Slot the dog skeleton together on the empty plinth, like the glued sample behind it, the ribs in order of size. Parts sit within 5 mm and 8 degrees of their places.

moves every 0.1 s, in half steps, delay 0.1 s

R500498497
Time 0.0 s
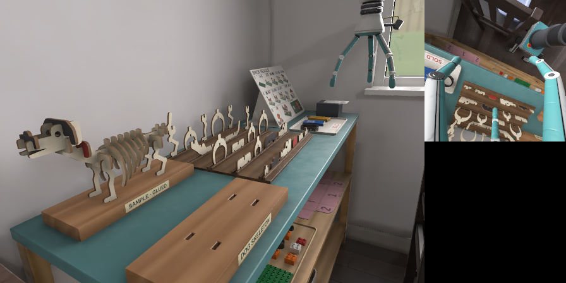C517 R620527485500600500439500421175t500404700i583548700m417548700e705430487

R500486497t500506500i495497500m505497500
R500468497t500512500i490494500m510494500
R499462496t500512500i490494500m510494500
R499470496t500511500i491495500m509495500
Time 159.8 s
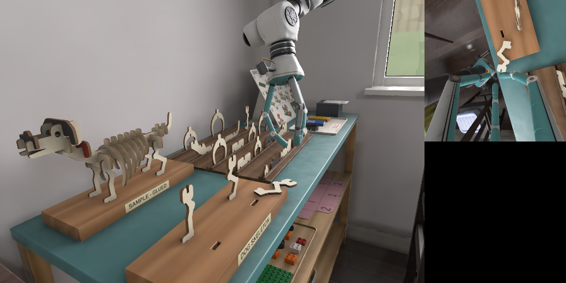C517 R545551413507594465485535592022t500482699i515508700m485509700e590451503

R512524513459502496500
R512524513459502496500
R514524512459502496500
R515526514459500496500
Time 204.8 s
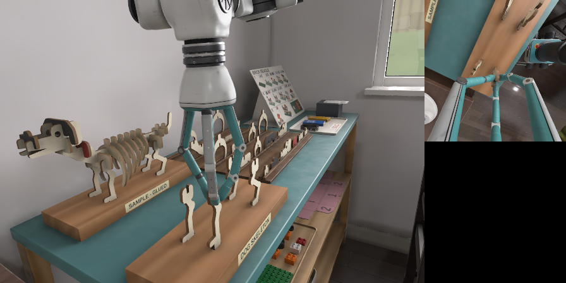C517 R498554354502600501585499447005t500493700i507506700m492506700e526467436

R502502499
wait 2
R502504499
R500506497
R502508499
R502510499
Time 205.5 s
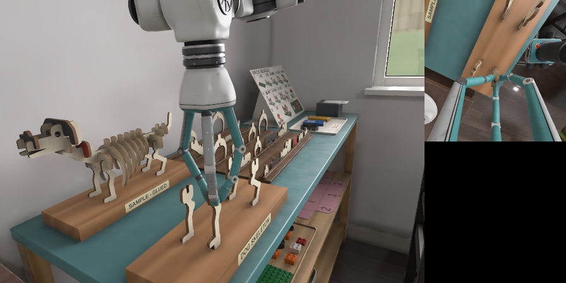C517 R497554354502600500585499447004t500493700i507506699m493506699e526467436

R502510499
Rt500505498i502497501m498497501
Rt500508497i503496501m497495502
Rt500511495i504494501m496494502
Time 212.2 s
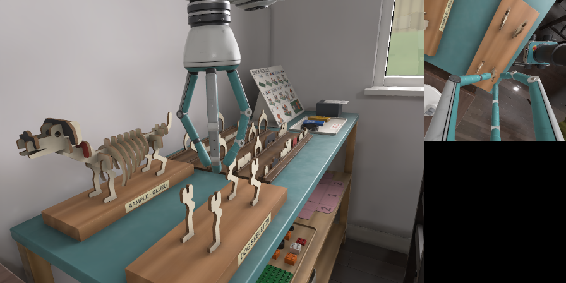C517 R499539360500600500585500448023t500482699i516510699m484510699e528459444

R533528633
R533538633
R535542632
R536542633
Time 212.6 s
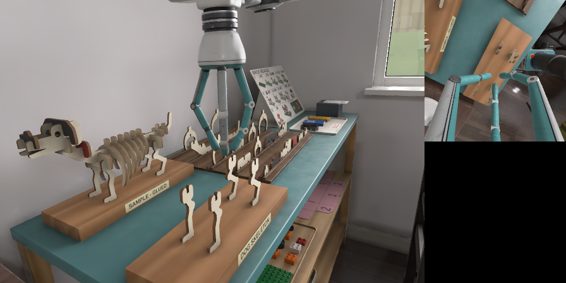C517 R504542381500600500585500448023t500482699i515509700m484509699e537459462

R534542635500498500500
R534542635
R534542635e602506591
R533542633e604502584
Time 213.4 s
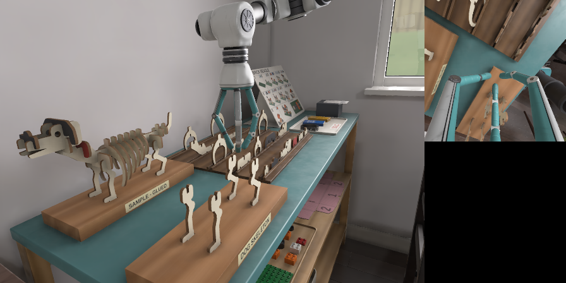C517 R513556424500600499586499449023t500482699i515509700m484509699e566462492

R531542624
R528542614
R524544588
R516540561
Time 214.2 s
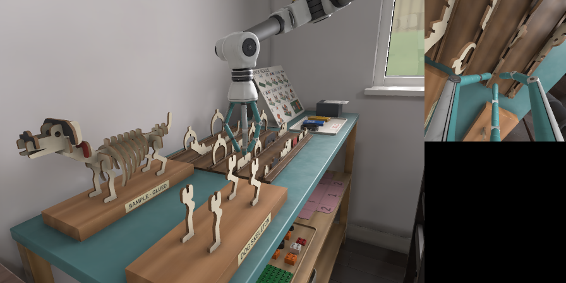C517 R519569453500600500586499449023t500482699i515509700m484509699e586463502

hold
R502508499
R502518499
R503532498501502502500
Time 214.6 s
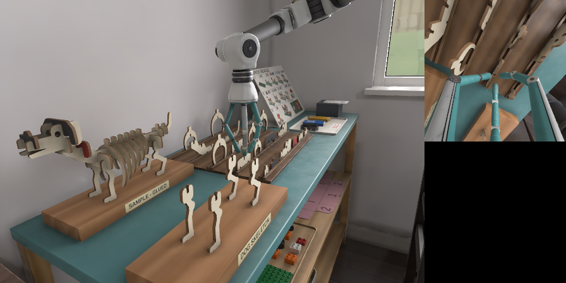C517 R519570453500600500586499449023t500482699i515509700m484509699e586463502

R502538499
R502536499
R500528500
hold
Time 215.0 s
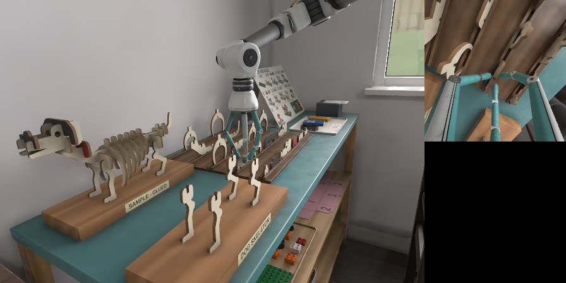C517 R519575453500600500585500448023t500482699i515509700m484509699e585465501

hold
hold
hold
Rt500513499i494496500m506497500
hold
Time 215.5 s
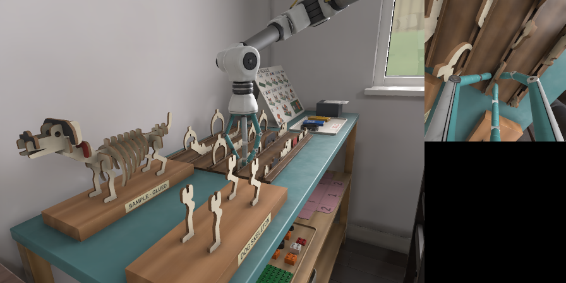C517 R519577453500600500585500448023t500482699i515509700m484509699e584466501

Rt500510500
Rt500508500i497497500m504497500
R502498499t500511498i496495499m505494499
Rt500514496i495493498m506492499
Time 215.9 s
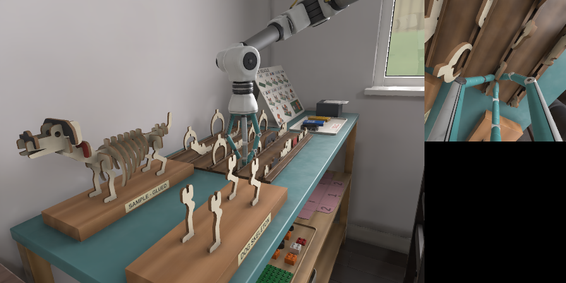C517 R519577453500600500585500448010t500493700i511508701m489508700e584466501

Rt500517493i494491496m507490497
Rt500518492i494489495m507488496
Rt500519491i494487494m506486494
hold
hold
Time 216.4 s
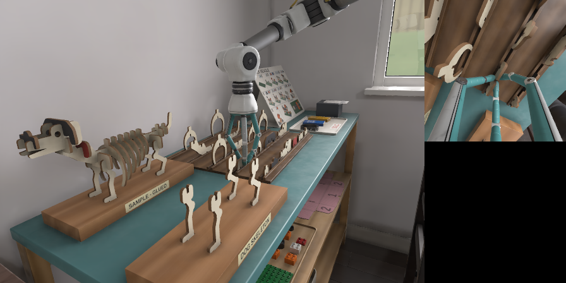C517 R519577453500600500585500448007t500494700i510507699m491507700e584466501

hold
R502474496
R501446494e513478508
R499410488500498500500e513468508
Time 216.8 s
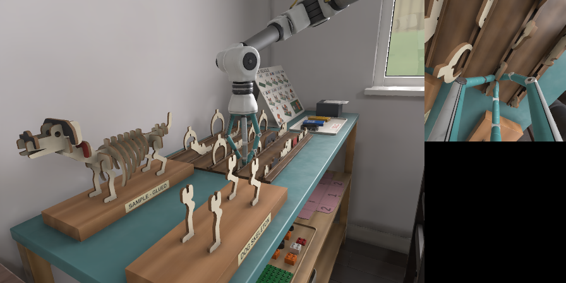C517 R519577453500600500585500448007t500494699i510507699m491507699e584466501

R496386478500496500500
R490376457500486500500
R483378435500474500500
R478398414500462500500
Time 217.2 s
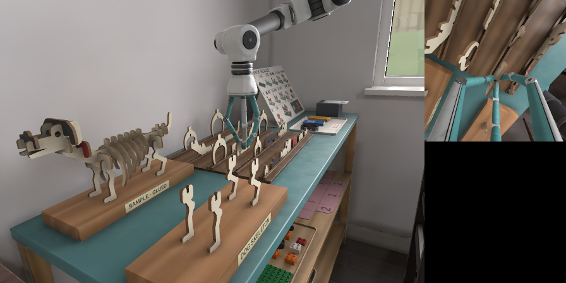C517 R518561451499600500587501450007t500494699i510507699m491507699e586461502

R474424402502454499500
R472450396502450499500
R470468395502448499500
R471480392500448500500e414496452
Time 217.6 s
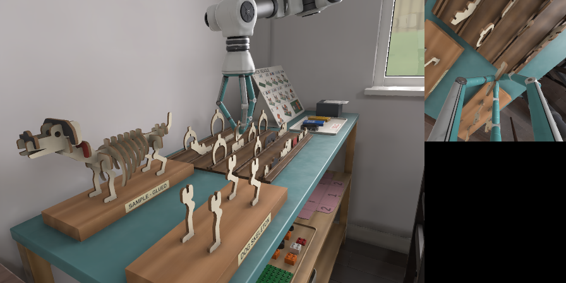C517 R514548437500600500596500471007t500494699i510507699m491507699e576459498

R471488392499448498500
R471490392499448498500
R471490392500448500500
R471490392498448501500
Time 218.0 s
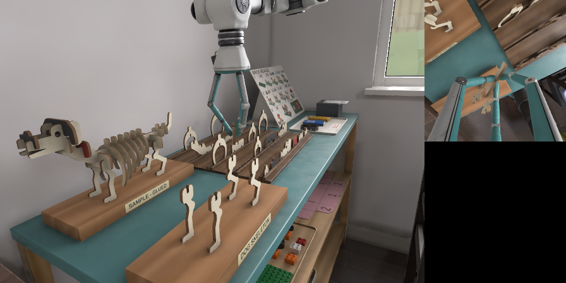C517 R510546420500600500600500499007t500494699i510507699m491507699e562458489

R471490392498450501500
R471490392498450501500
R471490392500448500500
R471490392500448500500
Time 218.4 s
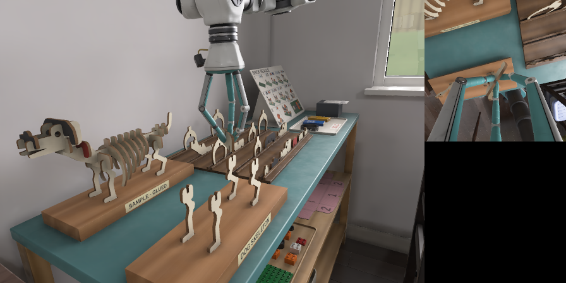C517 R505544403500600500596500527007t500494699i510507699m491507699e549459478

R471490392501448502500e434498417
R472490391500448503500e441496419
R472490391498448501500e444494417
R474492392498448501500e448502411
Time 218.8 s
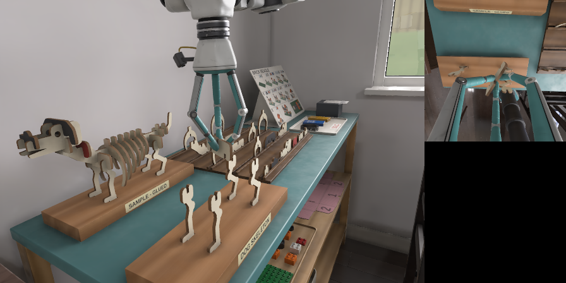C517 R500543386500600500585499553007t500494699i510507699m491507699e538459465

R471494392498450501500e451502409
R471496392498450501500
R472500396498452501500
R478508414501464502500
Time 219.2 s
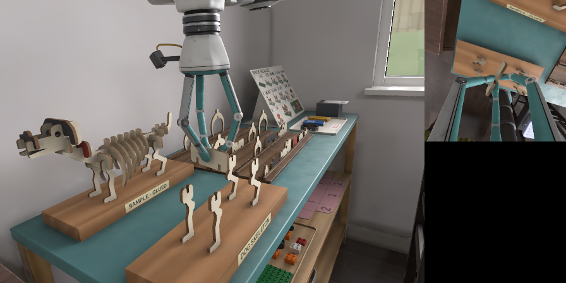C517 R495542369500600500567500575007t500494699i510507699m491507699e530459450

R483516435501478502500
R491516462
hold
R500504493498500501500
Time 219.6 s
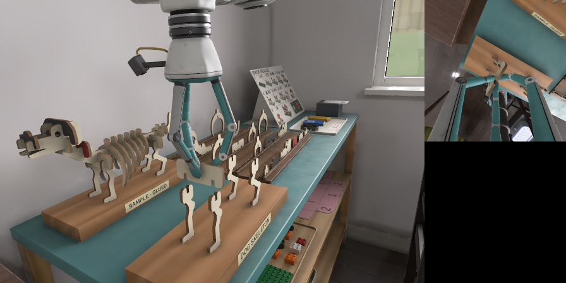C517 R492544357500600501554499584007t500494699i510507699m491507699e526460438

hold
R503498498
hold
hold
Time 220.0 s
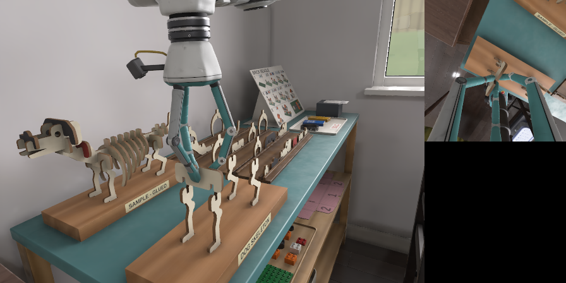C517 R492545357500600500554500584007t500494699i510507699m491507699e526461438

R502500499501500494500
R499500498501502492500
R499502498501502492500
R499502498
R500504497
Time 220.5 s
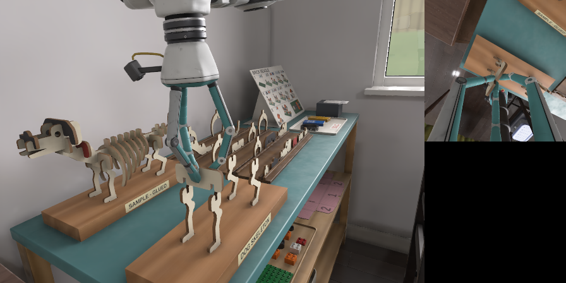C517 R492545357503600500554498584007t500494699i510507699m491507699e526461437

R503506498502500499500
R503510498
R503510498
R502512499
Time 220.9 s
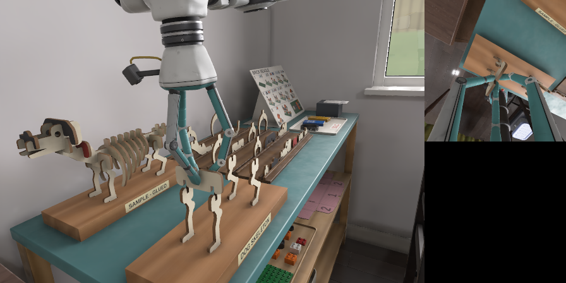C517 R492547357504600501554497584007t500494699i510507699m491507699e526462436

R502512499
R500514497
R502516496
R502520496
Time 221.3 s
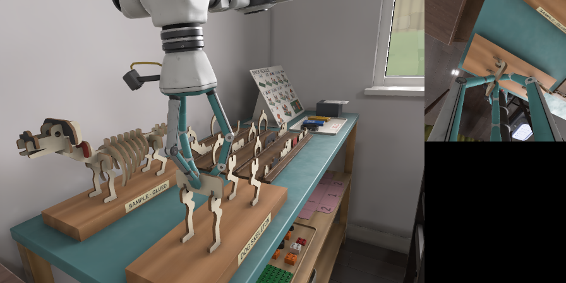C517 R492549357505600501554497584007t500494699i510507699m491507699e526463436

R502522499
R502522499
R502518499
R502512499498498501500
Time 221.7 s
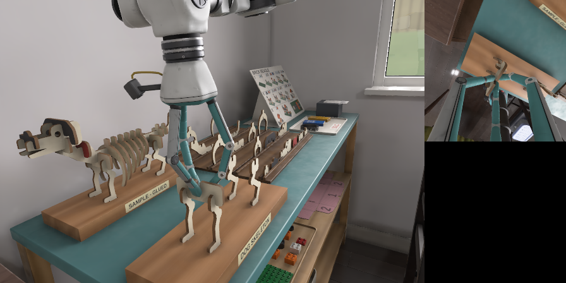C517 R492552357505600501554497584007t500494699i510507698m491507699e526465435

R501506502498496501500
R501502502498494501500
R501500502
hold
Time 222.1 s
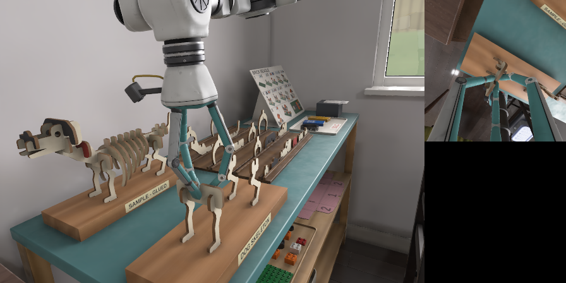C517 R492553357504600500553498585007t500494699i509507698m491507699e526465436

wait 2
Rt500501500i500499501m500499500
Rt500501500i500500501m501500500
Rt500499500i501500500m499500500
Rt500499499i502500499m498500500
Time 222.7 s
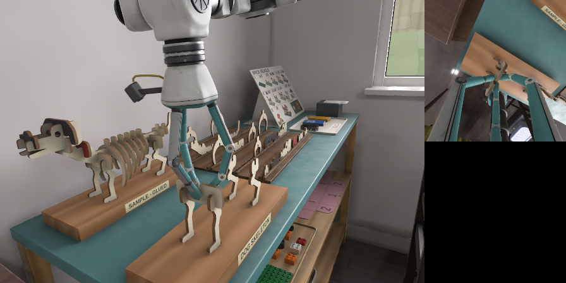C517 R492553357504600500552498585009t500492700i510509699m491508699e526465436

Rt500499499i503500499m497500500
Rt500498500i503501500m497501500
hold
Rt500499500
hold
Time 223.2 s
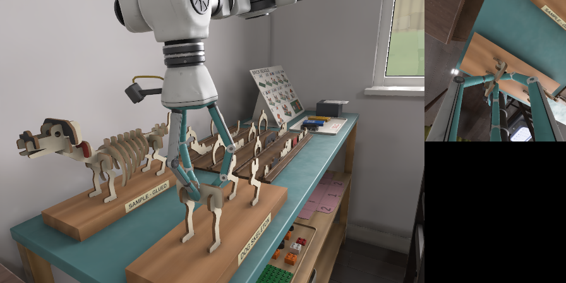C517 R492553357504600500552498585015t500490699i513509699m487509699e526465436

R504498499
R503486500
R503464500i499499500
R504434502t500497500m500499500
R505404506i498498500m501499500
R510406530500508500500m501499500
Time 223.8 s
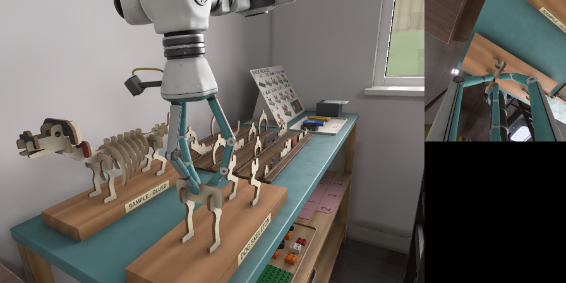C517 R492549357504600500552498585015t500489699i512509699m487509699e526463437

R517438570500520500500t500499500i500499500m500499500
R525478606501532502500i501500501
R529506628501542502500i501500501
R531520634503546500500t500499500
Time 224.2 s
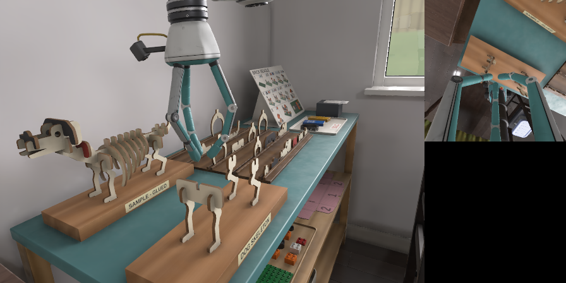C517 R493538366503600500559498581015t500486699i511507699m488508699e529458447

R533526636502548499500
R533528636502550499500
R533530636502550499500e581506607
R533530636503550500500e586506600
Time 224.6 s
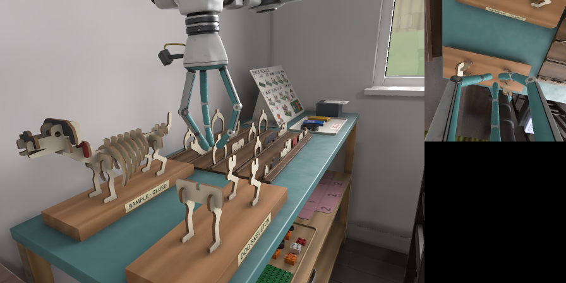C517 R497542388503600499578498563016t500485699i512508699m488508699e539459466

R533530636503550500500e590502595
R533528636501550502500
R533528636500548500500
R533528636500548500500
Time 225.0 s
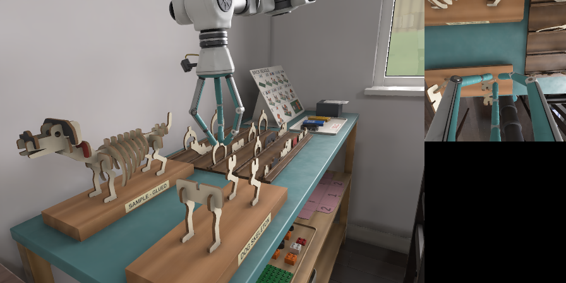C517 R502547410502600499592498539016t500485699i512508699m487508699e552460481

R533528636503548500500
R533530636503550500500
R533528636503550500500
R533528636503550500500
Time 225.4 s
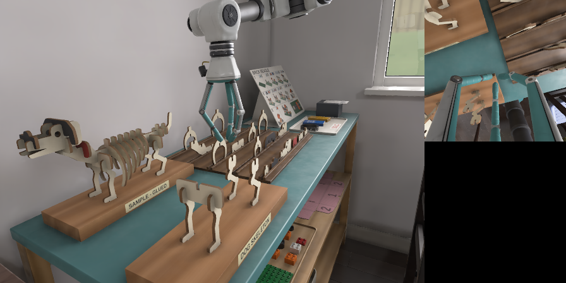C517 R506552432502600499599499514016t500485699i512508699m488508699e568461493

R533528636503548500500e593492543
R531528637501548502500
R532528639501548502500
R531528637501550502500
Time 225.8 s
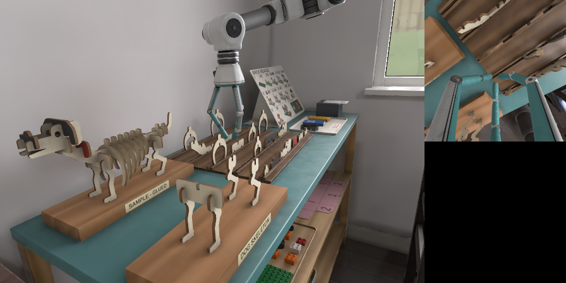C517 R511557454501600499599499487016t500485699i512508699m487508699e582460501

R534528637503550500500
R532528631503546500500
R528528624503540500500
R524530602501530502500
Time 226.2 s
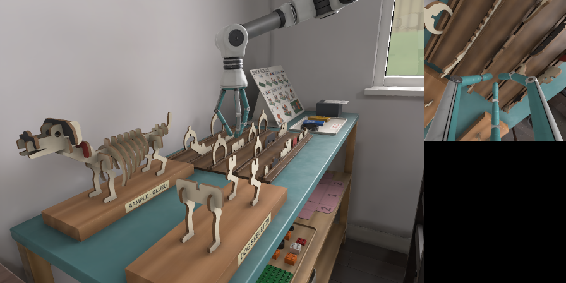C517 R515562476500600499592499461016t500485699i512508699m487508699e594460505

R517534572501518502500
R511532542
R507520520
hold
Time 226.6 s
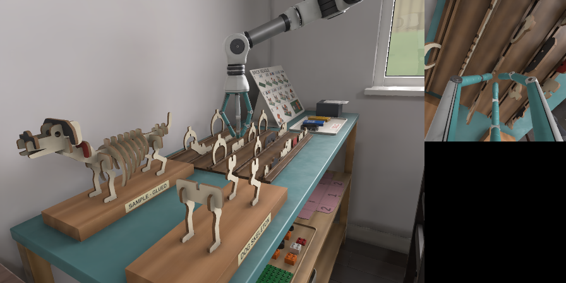C517 R518567490500600499586500449016t500485699i512508699m487508699e599460506

hold
hold
hold
R500508497t500497500i503501500m497501500
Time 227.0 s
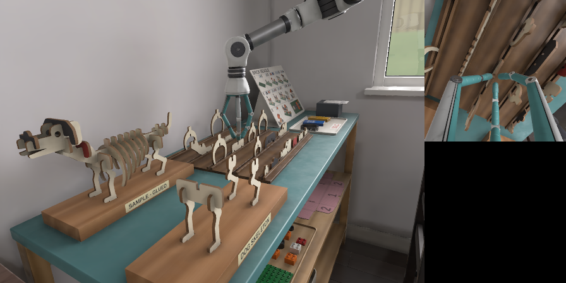C517 R518569492500600500586500449016t500485699i512508699m487508699e599460506

R500520497500502500500
R500532497
R500538497
R502536499
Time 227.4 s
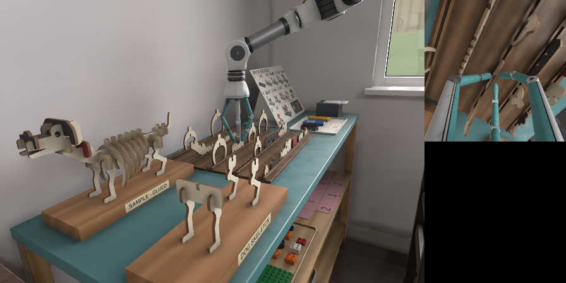C517 R518572492500600500585500448022t500482699i515509700m485509699e598461505

R499528498
hold
hold
R502500499
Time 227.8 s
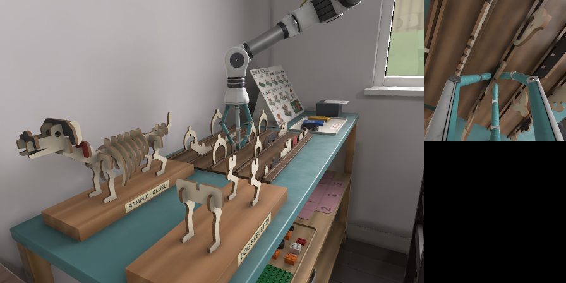C517 R517577492500600500585500448022t500482699i515509700m485509699e596463505

hold
hold
Rt500513499i494497500m506497500
hold
Rt500510500
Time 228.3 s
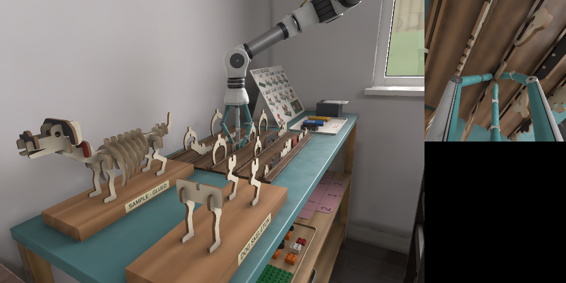C517 R517577492500600500585500448013t500490699i512507700m488507699e596463505

Rt500508500i497497500m503497500
Rt500511498i497495499m504494499
Rt500514497i496493498m506492499
Rt500516494i495490496m507490497
Rt500518492i494488496m507488496
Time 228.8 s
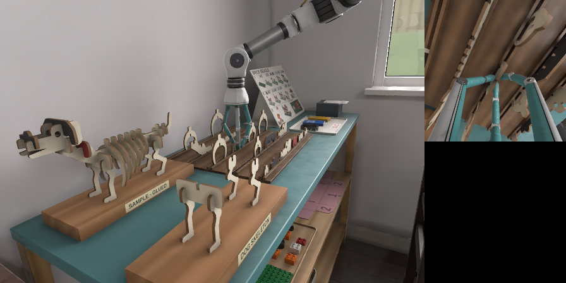C517 R517577492500600500585500448008t500494701i510508701m490508701e596463505

Rt500516492i494487494m507486494
hold
hold
hold
hold
